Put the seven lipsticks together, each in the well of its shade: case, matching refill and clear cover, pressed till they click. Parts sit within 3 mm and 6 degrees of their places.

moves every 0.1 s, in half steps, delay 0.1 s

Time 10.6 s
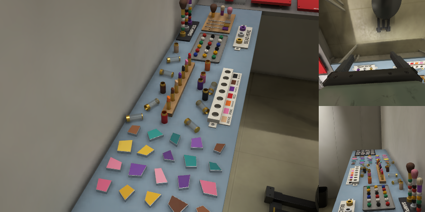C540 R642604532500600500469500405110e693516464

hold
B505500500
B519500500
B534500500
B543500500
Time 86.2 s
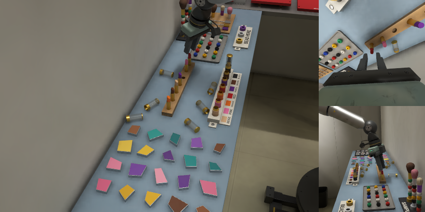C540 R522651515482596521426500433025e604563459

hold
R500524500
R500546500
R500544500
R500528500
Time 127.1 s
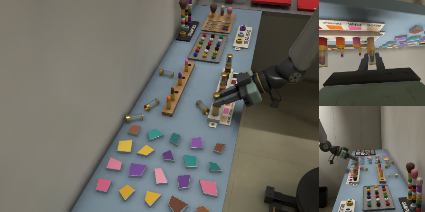C540 R537653441413549504495500400020e623541437

R502506500501500498510
hold
hold
hold
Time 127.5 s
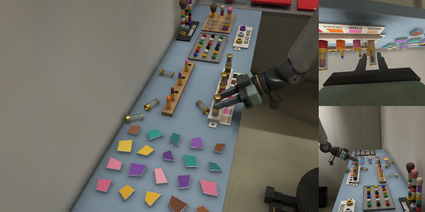C540 R537655441413550504495500400030e622542437

hold
hold
R500470500
R494440501500500498500
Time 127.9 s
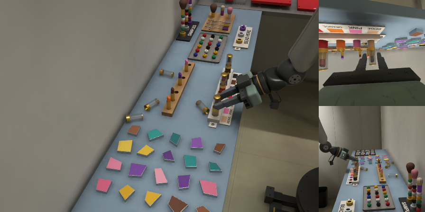C540 R537652441414550504495500400030e624540437

R471432507500500490500
R440444515499500478500
R413474522498500466500
R397504526498500459500
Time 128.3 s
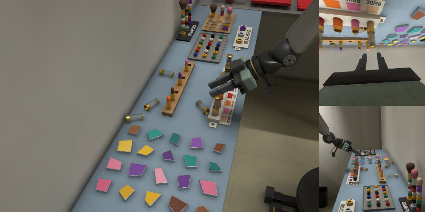C540 R528641443420560504495500400030e629535441

R395524526498500459500
R406528521497500464495
R426528516499500469500
R448528513499500478500
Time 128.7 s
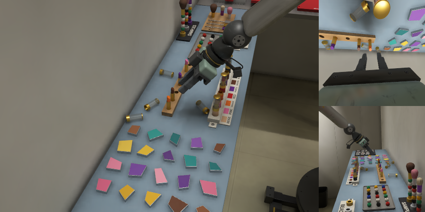C540 R506646448441581503495500400025e614549443

R473522507500500490500
R490518502
R500510498
hold
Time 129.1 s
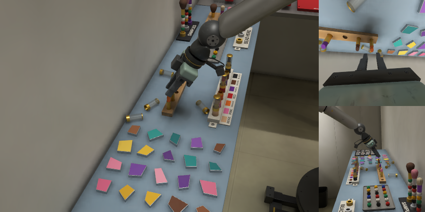C540 R500650449447585503495500400025e610555444

hold
hold
hold
R500524500
R500546500
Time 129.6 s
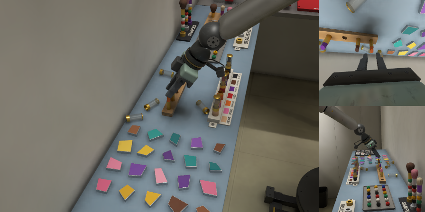C540 R501652449447585503495500400025e609556444

R498546500
R500530500
R500516500
R500508500
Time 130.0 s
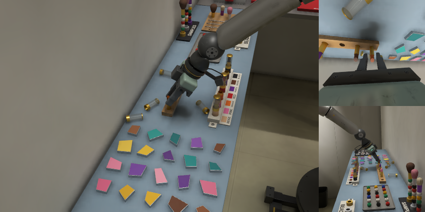C540 R500660449447585503495500400025e607559444

hold
R500502500
R500500500500500500475
hold
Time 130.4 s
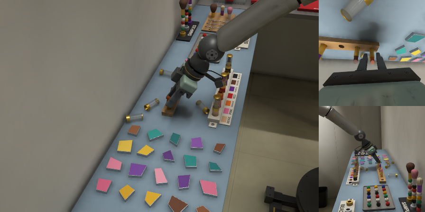C540 R500660449447585503495500400023e606560444

hold
hold
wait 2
R500474500
R507448502
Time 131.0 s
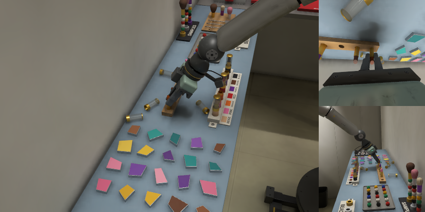C540 R500656450447585503495500400012e607558444

R546446511
R586460522
R606470527
R609478531
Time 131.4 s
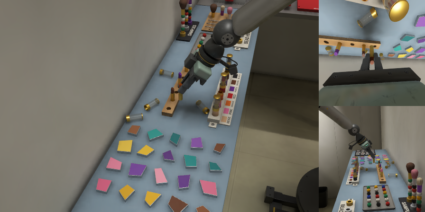C540 R516648454446584503495500400012e619543448

R610484528
R608486529
R590494523
R566504518
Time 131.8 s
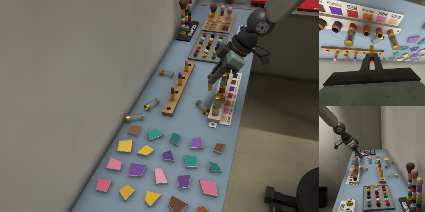C540 R539645459446584503495500400012e633531454

R535512510
R511514503
R500510500
R500504500
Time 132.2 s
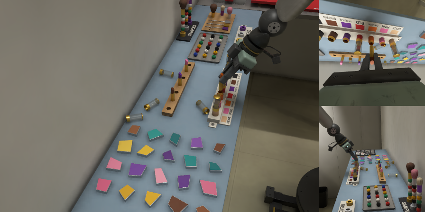C540 R543648461447585503495500400012e634530455

hold
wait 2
R500506500
R500514502501500498500
R500524502
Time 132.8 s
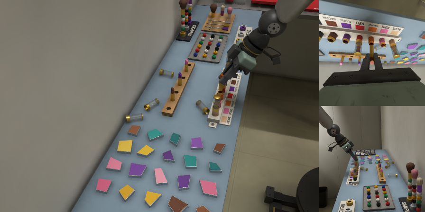C540 R544649461447585503495500400012e633531455

R500530500
R500528500
R502522500
R500512500
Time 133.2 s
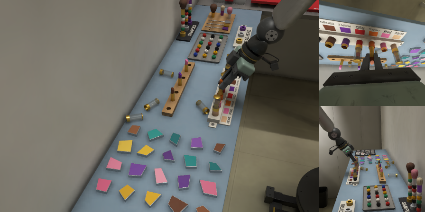C540 R544655461448585503495501400012e630533456

R500506500
R500502500
hold
hold
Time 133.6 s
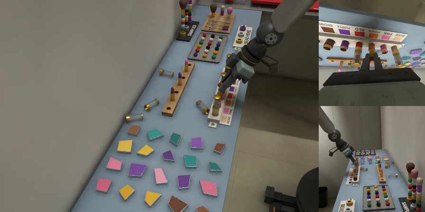C540 R544656461448585503495501400012e629534456

hold
R500500500500500500510
R500500500500500500506
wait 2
R500500500500500485500
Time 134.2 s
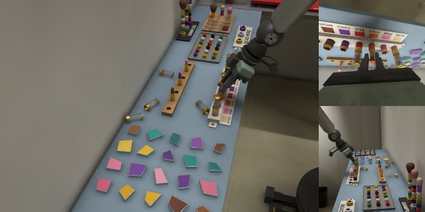C540 R544656461448585503495501400018e629534456

R500496500498500459500
R500490498496500441500
R502488500494500435500
R502490500497500445500
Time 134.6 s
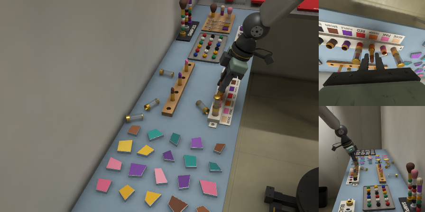C540 R544654461477597501495500400018e623539451

R502494500498500466500
R504496499500500484500
hold
R500502500500500500493
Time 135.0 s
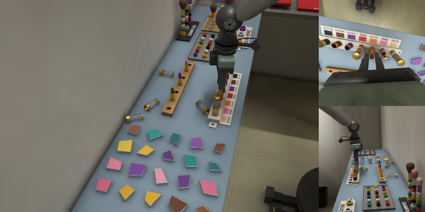C540 R544653461500600500495500400018e618543451

hold
hold
hold
R500504500
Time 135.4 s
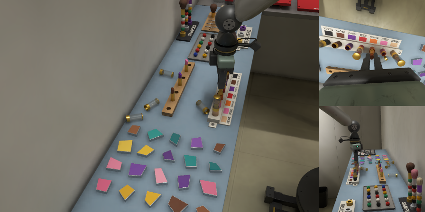C540 R544653461500600500495500400011e618543451

R500512500
R500520500
R502526500
R502532500
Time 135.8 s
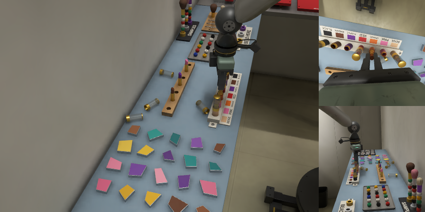C540 R544654461499600500495500400011e618544451

R502536500
R502538500
hold
hold
R502516500
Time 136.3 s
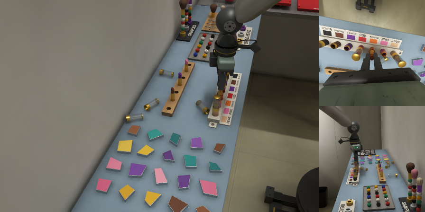C540 R544655461499600500495500400011e618544451

R502498500
R502494500
R500492500500500500510
hold
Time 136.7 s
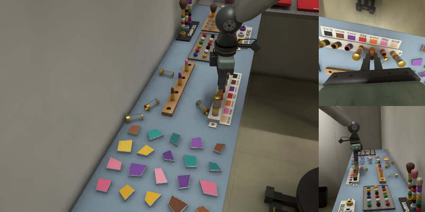C540 R544654461500600500495500400013e618544451

hold
hold
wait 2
R498472500500502500500
R493450498497512497500
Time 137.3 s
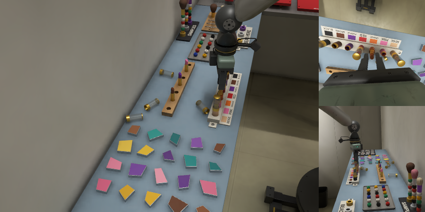C540 R544653461500600500495500400021e619543451

R474470488487544489500
R454508481480576478500
R445534477478588470500
R445544477482586467511
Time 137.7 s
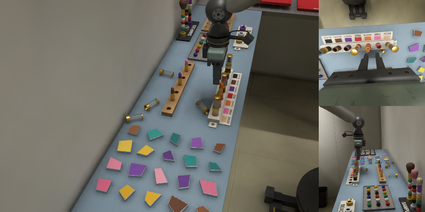C540 R537649458509599488455493411021e610554453

R456552482486570470500
R470556487492550477500
R484542492495528489500
R493526498
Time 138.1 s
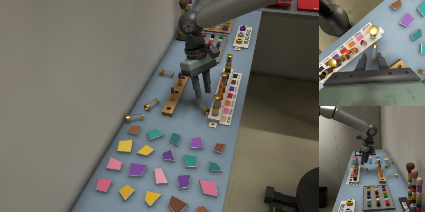C540 R528660454520594473419500441032e600572456

R500510500
R500504500
R500502500
hold
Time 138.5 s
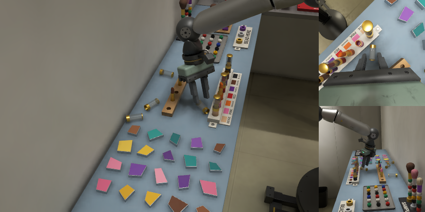C540 R528662454519594472418499443032e599573456

hold
hold
R498498500500514500500
R498496500500524500500
R498498500500520500500
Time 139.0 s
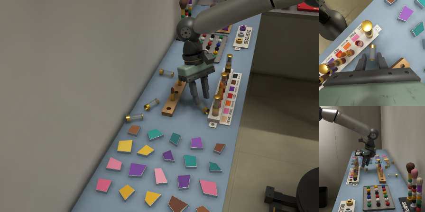C540 R528662454517594470414500449032e600571456

R500502500500512500500
hold
R500500500
hold
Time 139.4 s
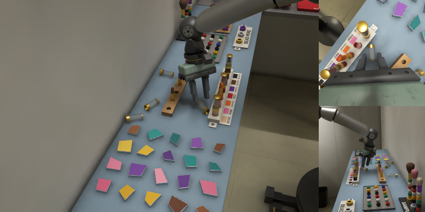C540 R528662454515594469411499455032e600570456

hold
hold
R500518500
R500532498
R498532499
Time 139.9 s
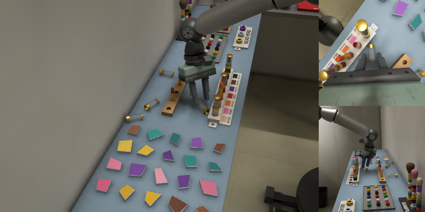C540 R528666454515594469411500455032e599572456

R498520500
R500512502
R500506500
hold
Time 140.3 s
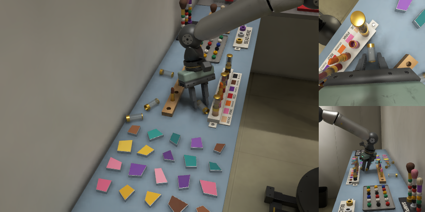C540 R528669454515594469411500455032e599574457

hold
R500500500502502500468
hold
R500500500500500500500
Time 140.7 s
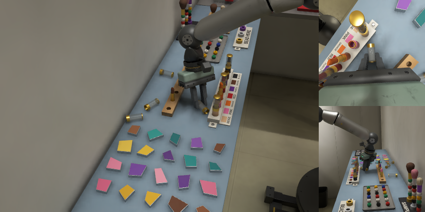C540 R528669454515594470410500456020e599574456

hold
hold
hold
R502470500500498502500
R504440501502496510500
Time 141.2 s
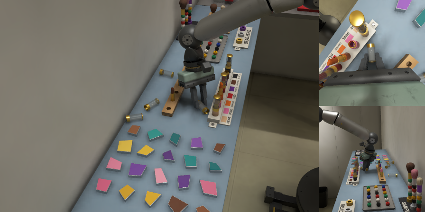C540 R528669454515594470410500456020e599572456

R509428504509490529500
R515432509516482546500
R521438509522476556500
R521448511529474559500
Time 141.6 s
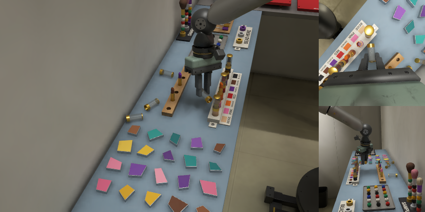C540 R530653455492597478418481446020e614548453

R521458511533476558500
R521464511536478555500
R519468512540480554500
R519472510542480551500
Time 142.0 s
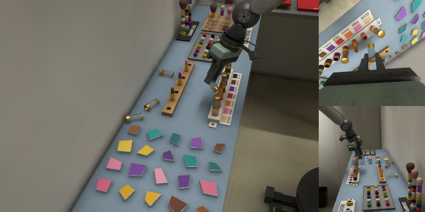C540 R535643458449586500445467423020e632532451

R519476512545482549500
R519476512549486548500e520490472
R517478510551490547500e501502461
R517480512550492545500
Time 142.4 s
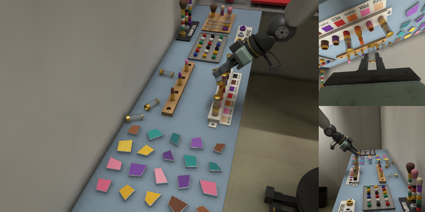C540 R540638460421558519465482408020e637529446

R515486509544496536500
R512496507536500528500
R505506503520500516500
R500514502
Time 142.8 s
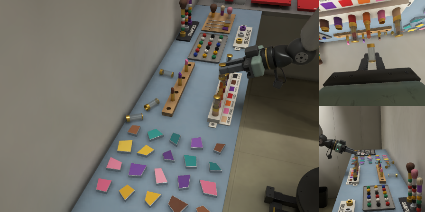C540 R543637461411535528469500405020e631534438

R499510502
R498506500
hold
hold
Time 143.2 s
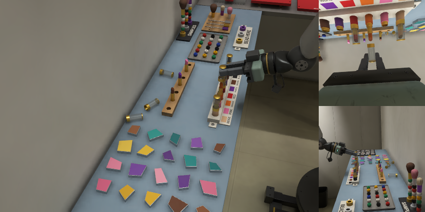C540 R542639461411534529469500405020e629535438

hold
R502518500
R504536499
R502546500500500502500
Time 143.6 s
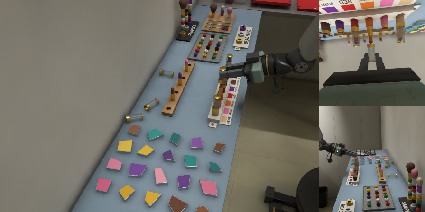C540 R543643461411534529469500405020e626538437

R500548500
R500538500
R500522500
R500512500
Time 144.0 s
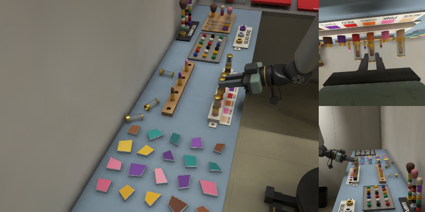C540 R543650461410533529469500405020e620544436

R500508498
R500504500
R500502500
hold
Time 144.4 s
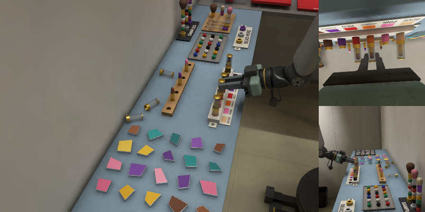C540 R543652461410533529469500405020e619545435

hold
R498508500
R496516501
R496520501
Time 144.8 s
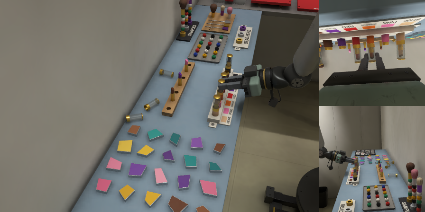C540 R543652461410532529469500405020e618546435

R494524501
hold
R494520501
R498506500
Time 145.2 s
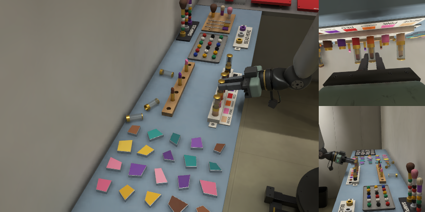C540 R543652461410531529469500405020e618547435

R500492500
R502488500
R502490501
R500496500
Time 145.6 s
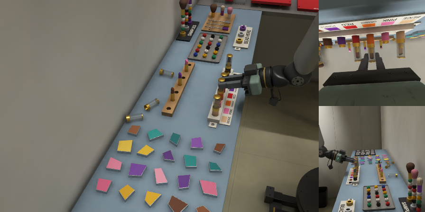C540 R543651461410533529469500405020e620544436

hold
hold
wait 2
R500506500
R502512500
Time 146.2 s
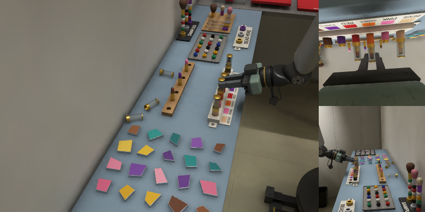C540 R543650461410533529469500405020e620544436

R502510500
R500506500500500498510
hold
hold
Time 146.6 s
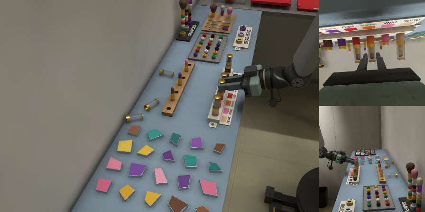C540 R543652461410534529469500405030e619545435

R502500500500500500500
hold
R500500500
hold
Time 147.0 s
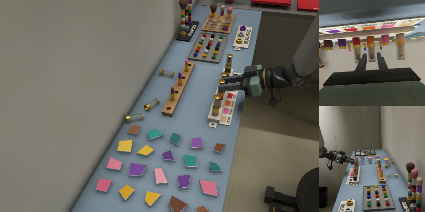C540 R543652461410534529469500405030e619545435

R500496500
R500470500
R494446501499500496500
R471450501497496480500
R446470499495494464500
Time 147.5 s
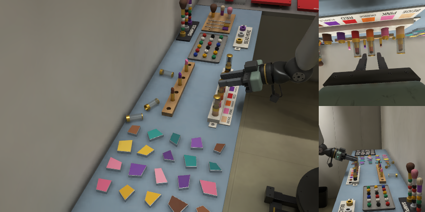C540 R542645461411537528470500405030e627537438

R436488499493492456500
R434500498492490452500
R434508500492488452500
R435512496490488453500
